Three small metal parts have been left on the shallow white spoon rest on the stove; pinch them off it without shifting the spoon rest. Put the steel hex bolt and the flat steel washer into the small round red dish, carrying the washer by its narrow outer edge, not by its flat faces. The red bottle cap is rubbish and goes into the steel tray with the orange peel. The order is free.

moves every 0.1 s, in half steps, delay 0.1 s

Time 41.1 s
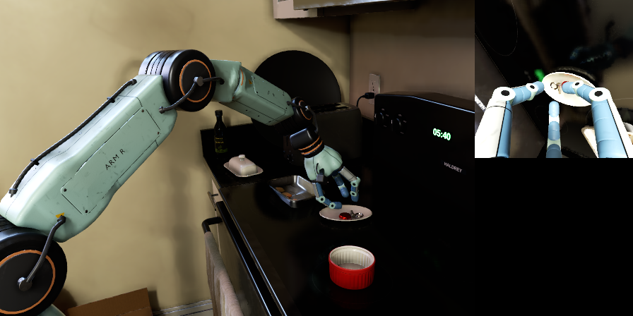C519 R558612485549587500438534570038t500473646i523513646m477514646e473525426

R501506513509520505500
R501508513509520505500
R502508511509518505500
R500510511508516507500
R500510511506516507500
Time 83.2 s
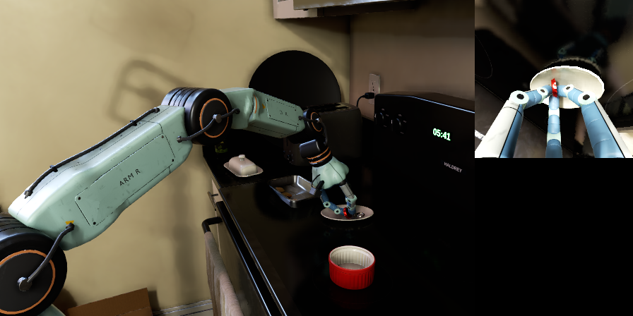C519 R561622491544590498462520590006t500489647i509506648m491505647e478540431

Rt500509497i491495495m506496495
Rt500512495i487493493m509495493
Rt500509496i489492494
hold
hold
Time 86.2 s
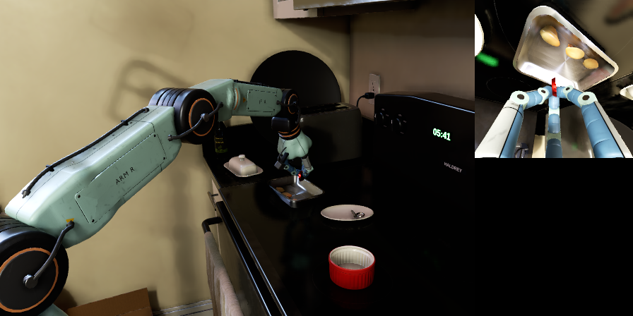C519 R537610531526589537454478586001t500491646i508506647m494504646e471543438

R496546509
R500526500
hold
R500500500
hold
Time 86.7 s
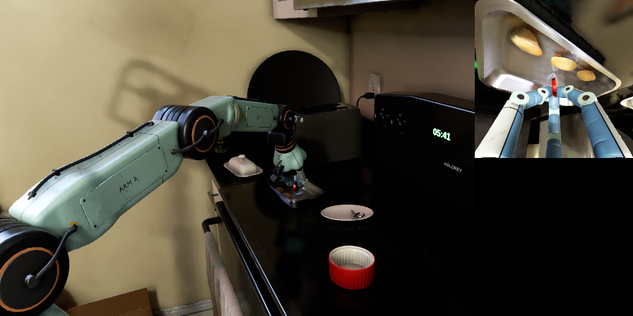C519 R535620534525589538454477586001t500491646i508506647m494504646e470550440

hold
Rt499508496i488490492
R500506500
R500510500
R500512500
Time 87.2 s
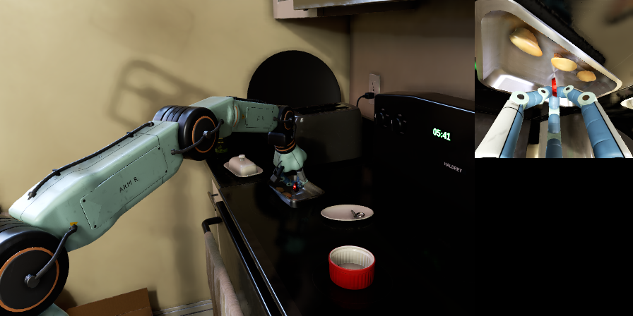C519 R535620534525589538454477586001t500491646i507506647m494504646e470550440

R500512500
R500500500
hold
hold
Rt499509496m508498496
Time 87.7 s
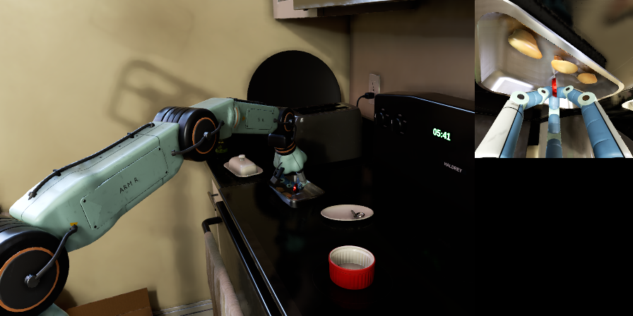C519 R535621534525589538454477586001t500491646i507506646m494504646e470551440

Rt499509496
Rt499509495
Rt499508496i490491493m507498497
Rt499503498i495496497m503499498
Rt500499500i501500500m499500500
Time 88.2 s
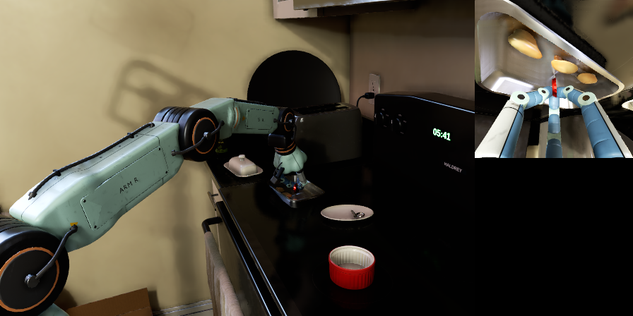C519 R535621534525589538454477586002t500491646i507507646m494504646e470551440

Rt500497500i502501500m498501500
Rt500496500i504502500m496503500
Rt500491500i508504500m492505500
Ri508503500
Rt500495500i505501500m494503501
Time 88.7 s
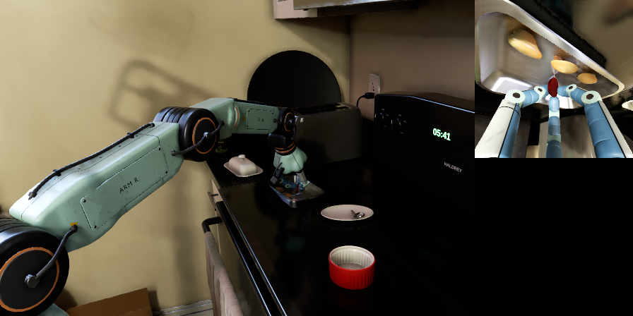C519 R535621534525589538454477586015t500484647i513510647m488507646e470551440

hold
hold
R498496499t500499500i501500500m498501500
R499478497t500488500i511506500m489506500
R500456489500502500500
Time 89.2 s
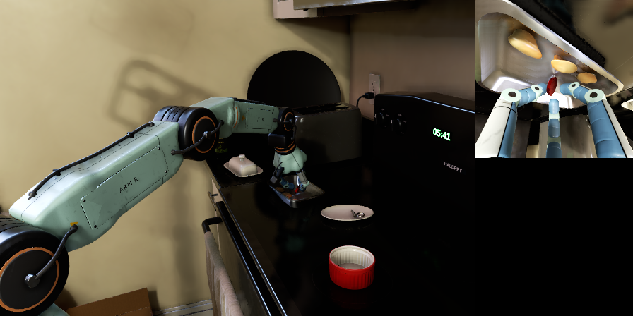C519 R535620534525589538454477586023t500480647i517510647m483510647e470550440

R510442467502512505500
R524440443504526512500i504502500
R540462423507538520500
R549488414509548522500
R553500409508552524500
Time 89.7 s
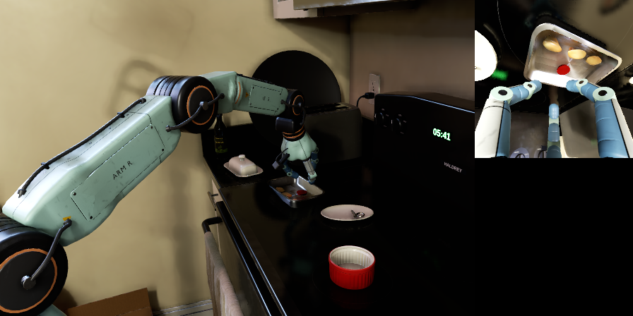C519 R541608521524590537476469592046t500469647i527516647m473515647e472535433

R553504409510552525500
R549510416509548522500
R539518431506542519500
R521530461502528511500
R507536486500514506500
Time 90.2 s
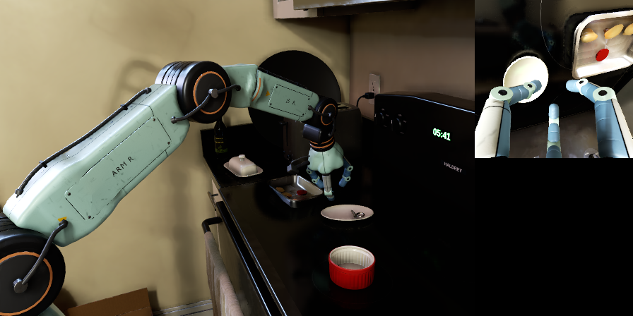C519 R553611499521592534524462589046t500469647i527516647m473515647e478528423

R501524498
R502506501
hold
hold
R500512500503500499500
R498522499
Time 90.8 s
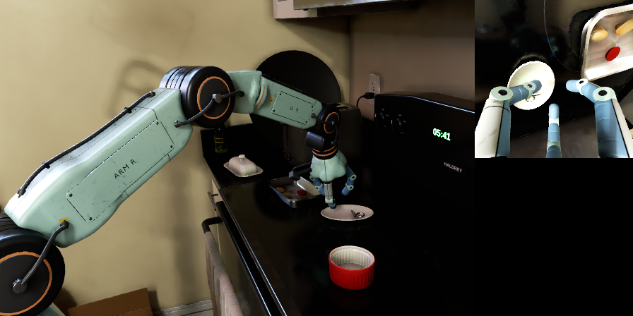C519 R554616499521592533528462588046t500469647i527516647m473515647e480530423

R498524499
R496522500
R494516500
R493508502
R493502502
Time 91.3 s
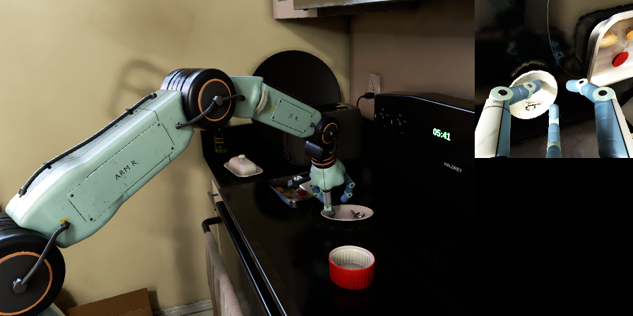C519 R553621499521592534528461588046t500469647i527516647m473515647e480531423

R491502501
R489502500
R492502499
R496500500
hold
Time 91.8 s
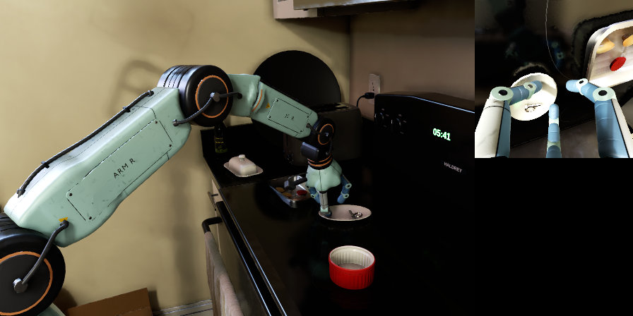C519 R551621499521592534528461588045t500470646i527516647m473515647e479530423

hold
Rt500498501
hold
R504494500
R511488500
R522480500
R535478498t500500499
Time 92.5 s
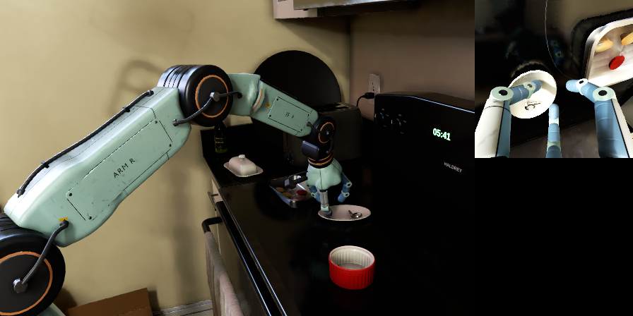C519 R552619499521592534528461588046t500468647i527516647m473515647e480530423

R548484499t500501499
R556490498
R555498497
R546504498
R530508499
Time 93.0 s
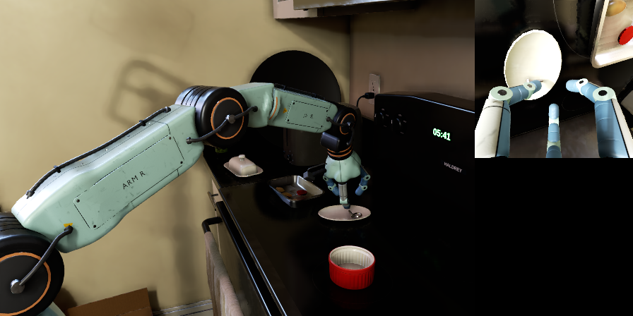C519 R565616498521592533528462588046t500469646i527516647m473515647e487544423

R520510499
hold
hold
hold
hold
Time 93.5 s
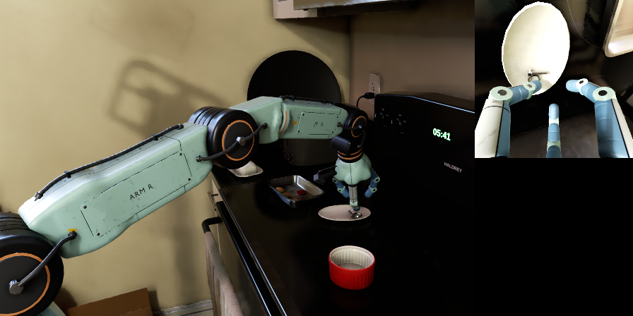C519 R569618498521592534528461588046t500469646i527516647m473515647e489549423

hold
R502504501
R504508500
R505512498
R503512499
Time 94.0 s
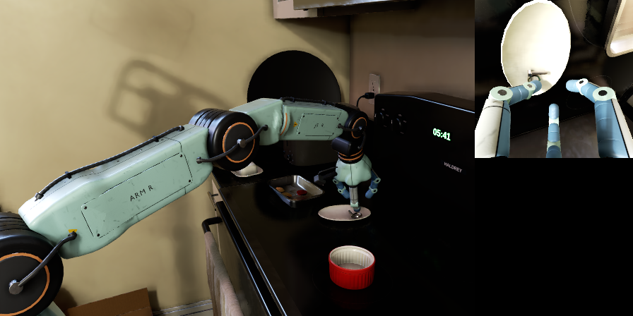C519 R569619498521592534528461588046t500469646i527516647m473515647e489550423

R500510500
R500508500
R500508500
R500506500
R500500500
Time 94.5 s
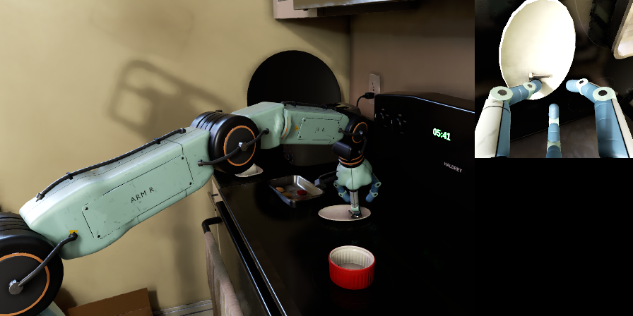C519 R569621498521592534528461588046t500469646i527516647m473515647e489551423

Rt500499501
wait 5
R500500500t500499500
hold
R499498504
R497500507
R493500508
R490500505
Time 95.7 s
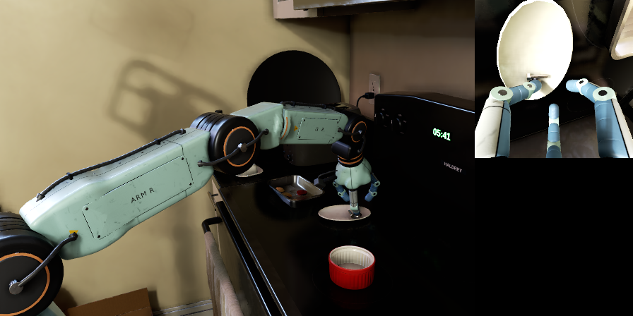C519 R569621499521592534528461588046t500469647i527516647m473515647e489551423

R485500501
R482500497
R482500497
R484500498
R490500498
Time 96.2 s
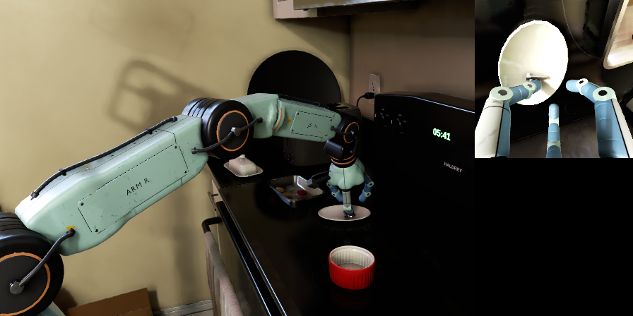C519 R564621499521592534528461588046t500469647i527516647m473515647e486543423

hold
hold
hold
R492500499
R484500498
R479498499
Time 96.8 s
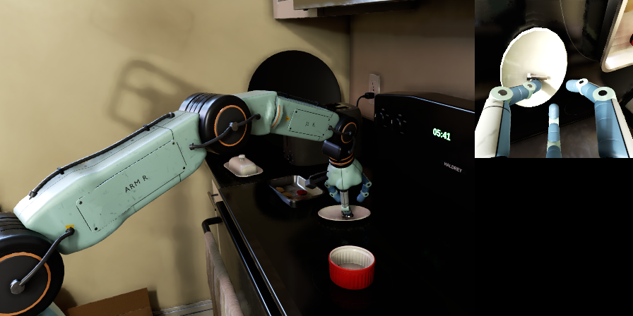C519 R563621498521592534528461588046t500469647i527516647m473515647e485540423

R481500499
R487500500
R494500500
R501500496
R508500495
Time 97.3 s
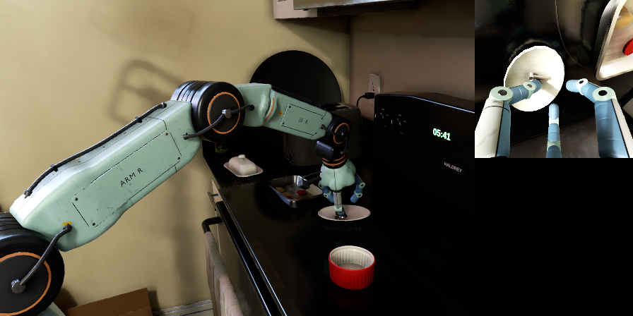C519 R559621498521592534528461588046t500469647i527516647m473515647e483537423

R514500490
R515500489
R515500489
R514500490
R508500495
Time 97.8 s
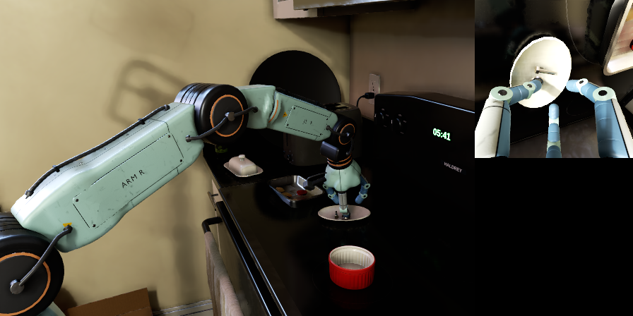C519 R563621495521592534528461588046t500469647i527516647m473515647e485539422

R503498499
R500490500
R497482501500498500500t500506500i495497500m505497500
R494482500494490500500t500503499i497498499m503498499
R491488496488480498500t500509497i489493496m511493496
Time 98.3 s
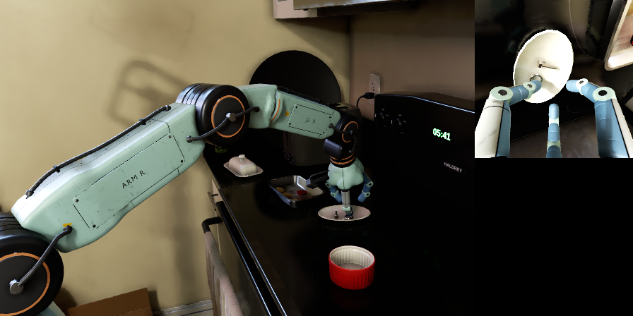C519 R563619495521592534527461588044t500470647i526515647m474515647e485538421

R491492496484472496500t500505500i496497500m504498500
R489494496482470496500t500503501i498499501
R486494497482468497500t500501502i499500502m501500502
R486494497482468497500t500501500i499500500m501500500
R487498495481466499500t500509496i489494495m511494495
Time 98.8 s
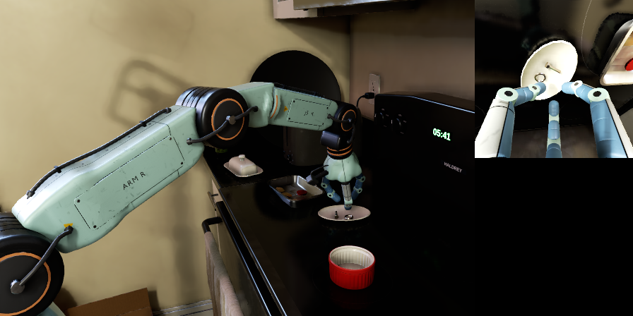C519 R560617494516595525503474597030t500477647i520511646m480512646e485540423

R487500495481466499500t500503500i498499500m502499500
R487502495483466500500t500506498i492495497m507495497
R486502497483466500500t500511496i487492493m513492493
R487504495485470501500t500501500i498499500m502499500
R489506496487474501500t500494503i507504504m493504504
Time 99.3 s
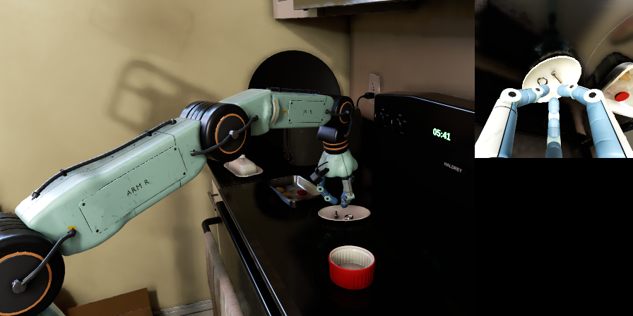C519 R556616492511599513472491595009t500486644i510506643m490506643e485548426

R494502498493484502500
R497502501497494501500
hold
hold
R499508502499502502500
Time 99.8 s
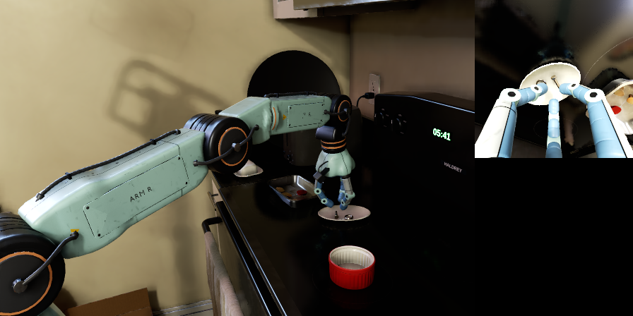C519 R555617492509599508460496592023t500480647i517509646m483510646e486553427

R499518504499506502500
R499522504499508502500
R499518504500506500500
R499516502500504500500
R500514500
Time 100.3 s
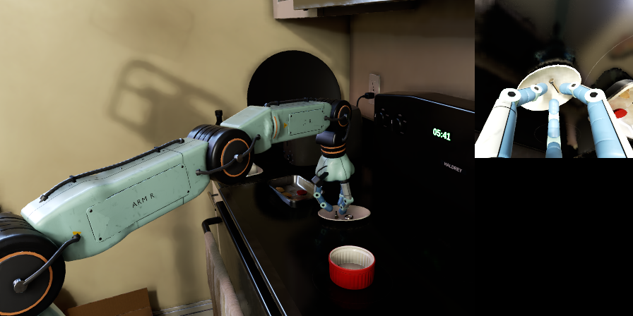C519 R554621493508599507464496593023t500480647i517510647m483510647e486559428

hold
hold
hold
R500502500
R500506500
R500508500
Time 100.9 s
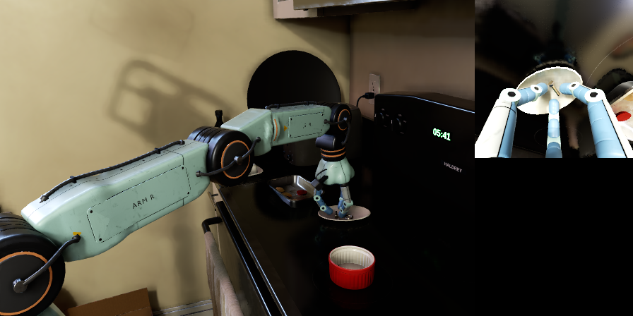C519 R555623492508599507465496594023t500480647i517510647m483510647e486559428

R500508500
R500508500
R500500500
hold
Ri501501500
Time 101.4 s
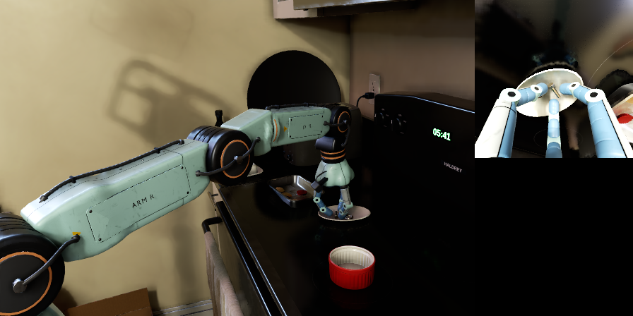C519 R554624492508599507465496593023t500480647i517510646m483510647e486559428

hold
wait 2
Rt500505500i497498500m504498500
hold
Rt500505500i496498500m504497500
Rt500505500i496498500m505497500
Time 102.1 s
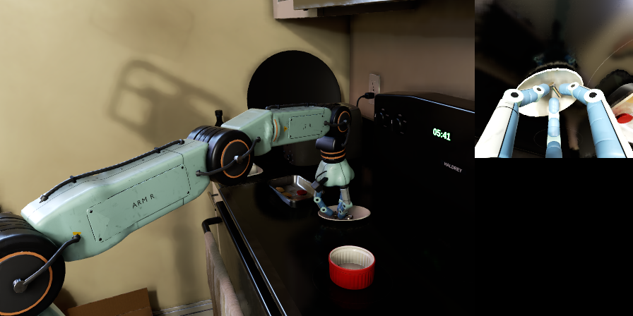C519 R554624492508599507465496593017t500484647i515509646m486508647e486559428

Rt500505500i499499500
Rt500501500i501500500m505498500
R500500500m506497500
Rm506497499
Rm507497499
